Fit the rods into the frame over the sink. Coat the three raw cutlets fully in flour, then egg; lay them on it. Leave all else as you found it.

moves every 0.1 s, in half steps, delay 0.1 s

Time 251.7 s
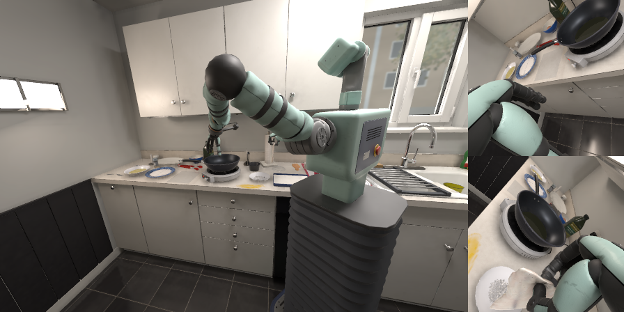C516 R562560518495600508418491557000t516526591i517536589m506538553e653542516 L473548436500600500556500417080t513510603i518411604m503411605e495482346

R468440498494530500500e439450506
R482458497496520500500
R494478498
R502492501
hold
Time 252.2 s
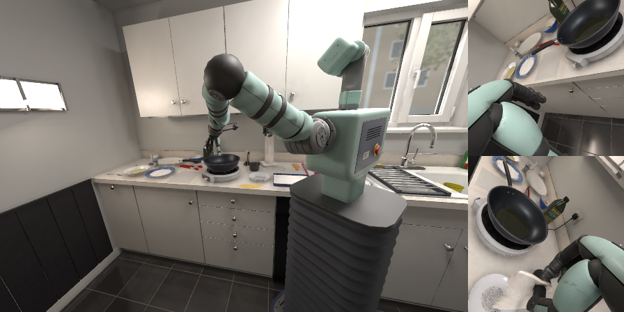C516 R554546518497600504434495575000t516526591i517536589m506538553e639530518 L473548436500600500556500417080t513510603i518411604m503411605e495482346

hold
R503498499500502500500
hold
hold
hold
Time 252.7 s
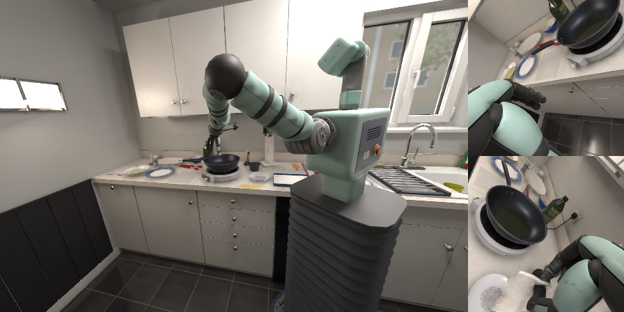C516 R554546518497600504435495576000t516526591i517536589m506538553e638529518 L473548436500600500556500417080t513510603i518411604m503411605e495482346

hold
hold
hold
hold
hold
